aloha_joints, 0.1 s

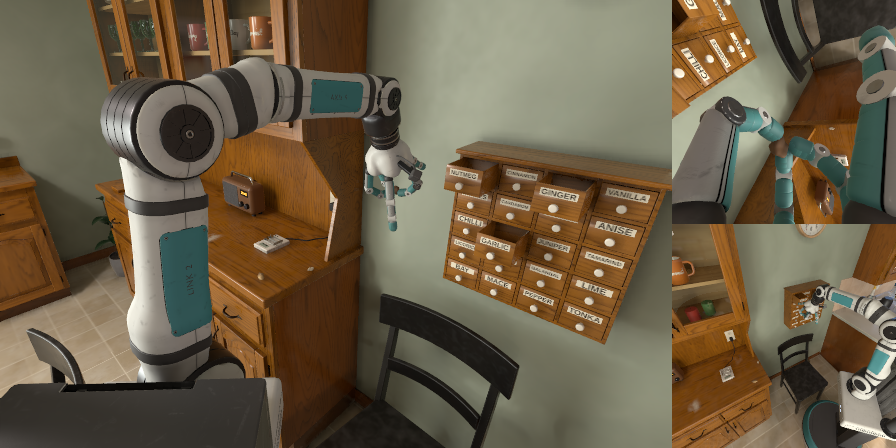R joints 42 -1 96 3 60 -103, 471 -358 415, 35 -25 -90, 52 85 -4, 13, tips 0 -15 132, 99 -32 140, 8 11 131, -9 12 132, -102 -33 138. Torso joints 727. Camera -329 -195 709, 91 -3 -42, -3 -100 0
[0.741, -0.026, 1.683, 0.058, 1.040, -1.793, 0.08, 0.000, -0.015, 0.132, 0.099, -0.032, 0.140, 0.008, 0.011, 0.131, -0.009, 0.012, 0.132, -0.102, -0.033, 0.138, 0.727]

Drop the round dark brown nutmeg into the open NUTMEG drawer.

[0.815, -0.009, 1.610, 0.062, 1.064, -1.761, 0.06, 0.000, -0.013, 0.130, 0.100, -0.032, 0.139, 0.007, 0.011, 0.131, -0.008, 0.010, 0.131, -0.105, -0.034, 0.136, 0.727]
